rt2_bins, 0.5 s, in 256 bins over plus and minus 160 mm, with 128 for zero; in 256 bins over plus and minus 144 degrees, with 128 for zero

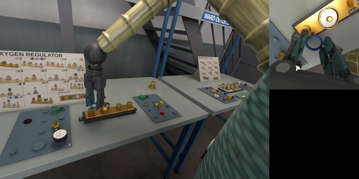R 654 63 991, 0 1 -100, -86 -52 -1, 41. Camera 181 255 1334, 66 -60 -45, -61 -78 14

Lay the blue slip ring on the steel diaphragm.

0 140 85 129 128 128 147 174
